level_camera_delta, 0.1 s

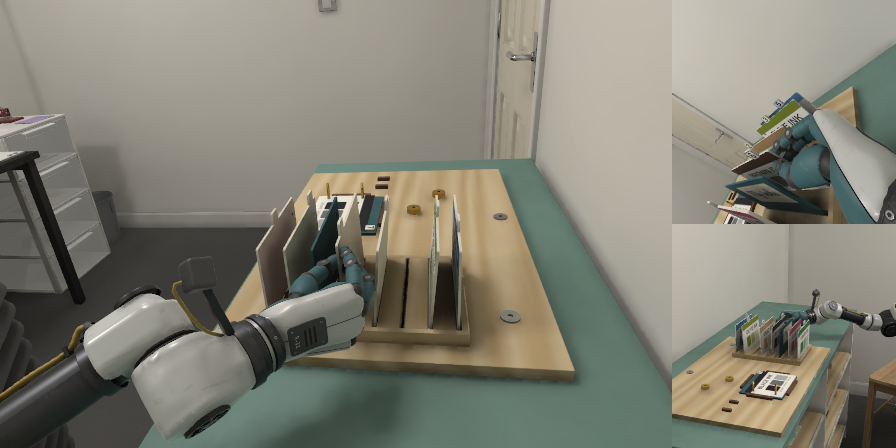R -19 284 491, 18 1 98, 98 0 -18, 0, tips 15 40 124, 27 51 125, 5 52 124, -10 41 61, -21 40 56. Base. Camera 404, -4 43 90, 100 9 0

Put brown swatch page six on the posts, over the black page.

R501469499500500500500t504532483i492484492m500486491r500500497l500500499 B500500500
